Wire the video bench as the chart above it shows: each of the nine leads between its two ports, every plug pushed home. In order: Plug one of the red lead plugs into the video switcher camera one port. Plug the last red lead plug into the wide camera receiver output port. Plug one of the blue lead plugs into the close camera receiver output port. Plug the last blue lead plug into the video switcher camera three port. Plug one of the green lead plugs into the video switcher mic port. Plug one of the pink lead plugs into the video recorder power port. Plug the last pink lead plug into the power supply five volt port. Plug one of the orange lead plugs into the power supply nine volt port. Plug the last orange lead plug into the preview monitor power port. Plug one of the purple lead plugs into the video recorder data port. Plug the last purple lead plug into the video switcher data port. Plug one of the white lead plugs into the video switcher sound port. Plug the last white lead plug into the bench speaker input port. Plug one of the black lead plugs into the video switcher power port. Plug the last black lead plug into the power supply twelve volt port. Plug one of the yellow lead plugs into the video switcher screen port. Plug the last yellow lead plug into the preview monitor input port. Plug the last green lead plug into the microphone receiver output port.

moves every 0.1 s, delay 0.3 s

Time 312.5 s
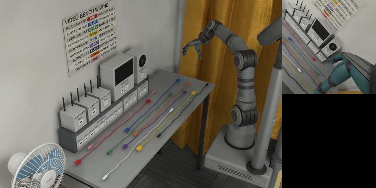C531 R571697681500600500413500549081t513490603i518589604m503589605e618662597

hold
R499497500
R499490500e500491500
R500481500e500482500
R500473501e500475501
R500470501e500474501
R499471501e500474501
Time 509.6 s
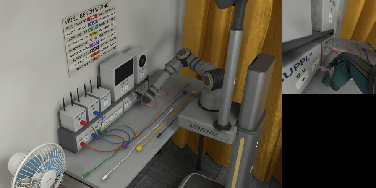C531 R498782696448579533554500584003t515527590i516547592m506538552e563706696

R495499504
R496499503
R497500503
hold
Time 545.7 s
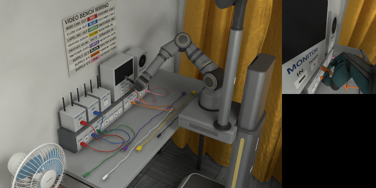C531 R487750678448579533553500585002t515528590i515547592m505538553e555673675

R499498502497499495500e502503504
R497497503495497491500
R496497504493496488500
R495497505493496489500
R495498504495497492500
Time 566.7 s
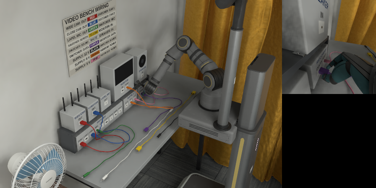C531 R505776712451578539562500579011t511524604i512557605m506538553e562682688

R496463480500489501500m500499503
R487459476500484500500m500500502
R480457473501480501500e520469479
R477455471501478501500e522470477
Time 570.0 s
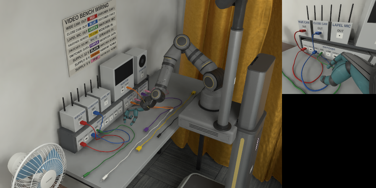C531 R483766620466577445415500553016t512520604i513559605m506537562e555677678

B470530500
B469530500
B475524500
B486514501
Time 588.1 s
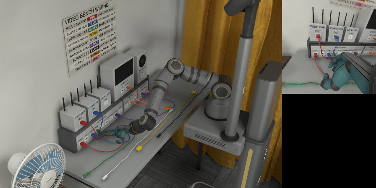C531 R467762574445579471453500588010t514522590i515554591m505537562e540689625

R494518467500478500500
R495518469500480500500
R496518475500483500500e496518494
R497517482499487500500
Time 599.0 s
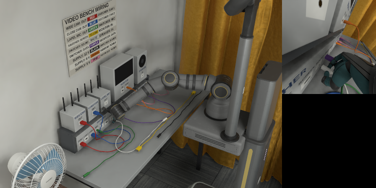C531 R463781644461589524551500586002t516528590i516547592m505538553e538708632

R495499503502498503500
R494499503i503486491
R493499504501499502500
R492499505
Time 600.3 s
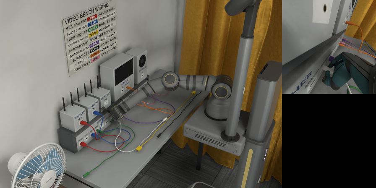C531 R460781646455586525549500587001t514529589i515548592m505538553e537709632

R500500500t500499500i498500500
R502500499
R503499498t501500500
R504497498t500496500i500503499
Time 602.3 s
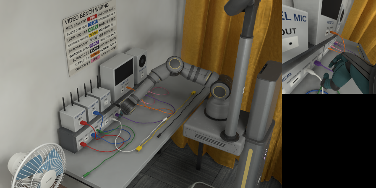C531 R473766637455586525549500587011t514523591i514557592m505537562e542691638

Rt500483513i498519513
Rt500475512i499525510
Rt499475505i500521503
Rt499483500i501513499
Rt499491499
hold
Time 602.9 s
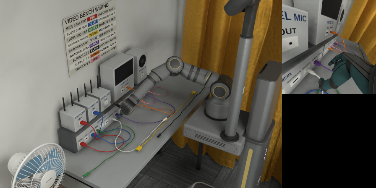C531 R473766637455586525549500587037t514507604i512576605m505537563e542691638

hold
R502496500
R504490499
R507481497
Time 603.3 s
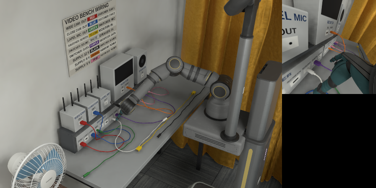C531 R473766637455586525549500587061t513490603i513589604m505537563e542691638

R511472495
R516465491e511478506
R521460488
R526457485
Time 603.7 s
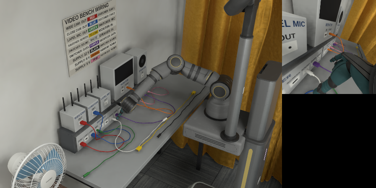C531 R474762637455586525549500587061t513489603i513589604m505537563e543689639

R529456483
R532457481
R533457480
R531461482
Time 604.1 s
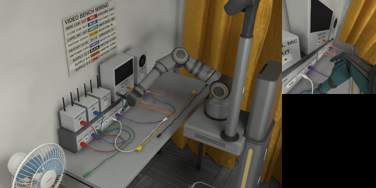C531 R482748632455586525549500587061t513489603i513589604m505537563e548679640

R527466484
R521474489e517479491
R514482492e514484490
Re508490492
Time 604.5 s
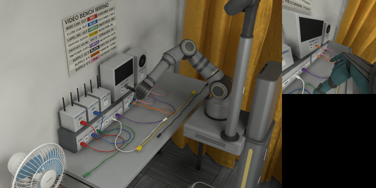C531 R493734625455586525548500587061t513489603i513589604m505537563e556668640

R503496499
hold
hold
hold
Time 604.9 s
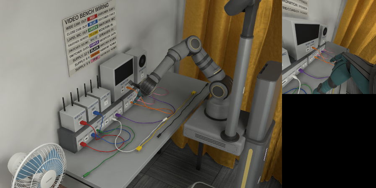C531 R497728622455586525549500587061t513489603i513589604m505537563e561662637

hold
R500501501
R500503500501498500500
R499507498502496499500e499498493
R498512497503494498500e499496487
R497516497504491497500e500495481
R496519498505489496500e501494478
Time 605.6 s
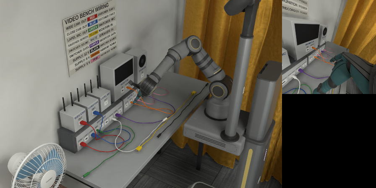C531 R498728622455586525548500588061t513489603i513589604m505537563e561662637

R496519499505487496500e504492474
R495518501505486497500e506491472
R495516503505485497500e510489471
R493511506505485498500e513489470
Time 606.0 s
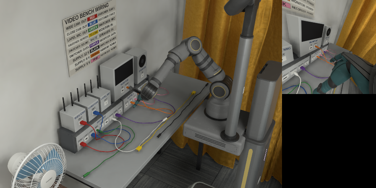C531 R496734621455586525540494592061t513489603i513589604m505537563e561660631

R492505509504485499500e517488471
R492498510502485500500e521487474
R492492511500485500500e524487478
R491487510499485501500e526487482
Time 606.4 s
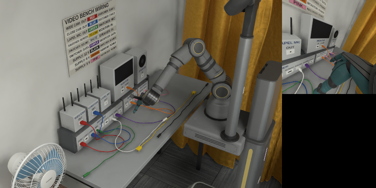C531 R494740621455586523522486596061t513489603i513589604m505537563e563657621

R492484510497486502500e527488487
R493483509496487503500e527489491
R495482507494488503500e526490496
R496483506493489504500e524491499
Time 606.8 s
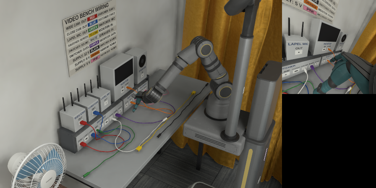C531 R491738624451586515504485599061t513489603i513589604m505537563e571653613

R497485504493490503500e521492502
R498487503493491503500e518494504
R499490502494493503500e514495505
R500493502495494502500e511496505
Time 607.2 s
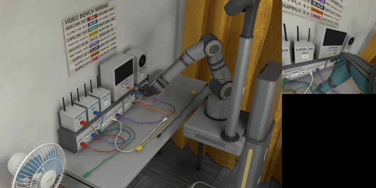C531 R489732626447585502489491599061t513489603i513589604m505537563e580649610

R500495502496496501500e507497503
hold
hold
hold
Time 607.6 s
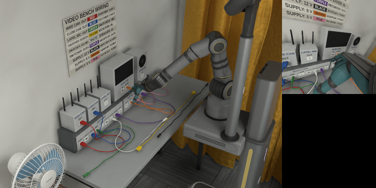C531 R488729626444582490480498598061t513489603i513589604m505537563e586647612

hold
B501501500
B505510500
B512524500
R497501499500500500500 B518536500
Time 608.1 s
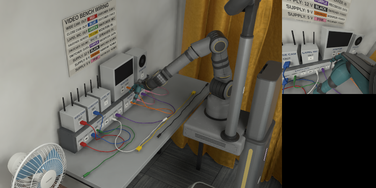C531 R488728626444582488478500598061t513489603i513589604m505537563e587647612

B520540500
B518536500
B513526499
hold
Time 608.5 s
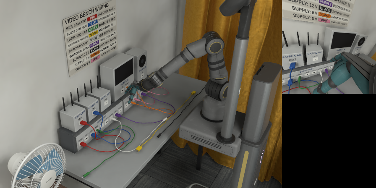C531 R480728621444582487478500598061t513489603i513589604m505537563e578647607

hold
hold
hold
hold
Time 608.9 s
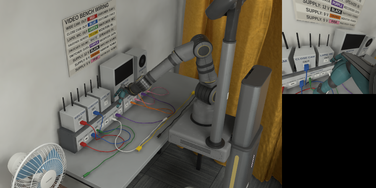C531 R468728614444582488478500598061t513489603i513589604m505537563e568647601

hold
hold
hold
hold
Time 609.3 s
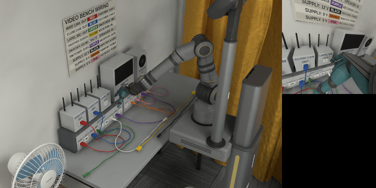C531 R469728615444582488478500598061t513489603i513589604m505537563e568647601

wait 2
R501505499500502499500t499506502i499494502
R502511497500504498500t499507501i499492501
R503522493499508496500t500512501i500488501
R505532489499511495500t500512500i500488500
R507541485498515493500t500511500i500488500
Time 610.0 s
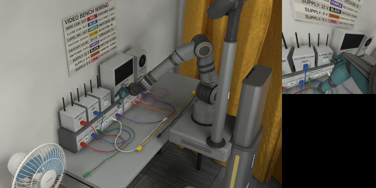C531 R469729614444582488479500598057t513492604i513586605m505537563e568647601

R510545482499518492500t500504500i500495500
R512543480498519491500t500506500i500495500
R515540478498519491500t500504500i500495500
R516536478498519491500t500503500
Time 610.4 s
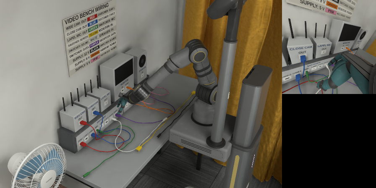C531 R471740610449586495494502600035t513506605i513571605m505537563e561650594

R517534477498519490500t500503500i500495500
R517533477498519490500t500504500i500495500e479525480
R516533478498519491500t500504500i500495500e477526485
R514533480498519491500t500504500i500495500e474526493
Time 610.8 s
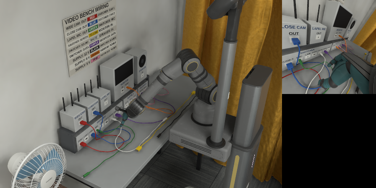C531 R477755603458591505518503598029t513510605i513566605m505537563e551657585

R513533484498518492500t500504500i500495500e472526502
R510530487498514493500t500505500i500495500e474524506
R508526490499510495500t500505500i500494500e478521506
R505519494499506497500t500505500i500494500e484515506
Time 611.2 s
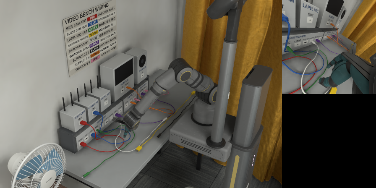C531 R483767595470595511541502591021t513514605i513560605m505537563e543666580

R502513498t500505500i501494500e490509505
Rt500505500i501494500
R500502501t500505500i501494500
Rt499505500i500494500
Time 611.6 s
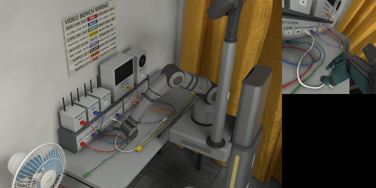C531 R485776592477596514551500586012t513520605i513553606m505537563e535674582

Rt499506500i500494500
Rt500506500i501495499
R500500501t500506500
R500505501t500506500i500499500
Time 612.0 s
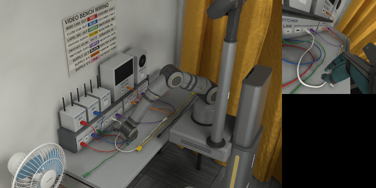C531 R485777591477597513552500586003t513526605i514546606m505537563e534675582

R500510501t500507499e494508502
R500515501t501504499i500499500e490511504
R499518501t501507497i501492497m500500498
R499517501t501511495i502488495m500500497
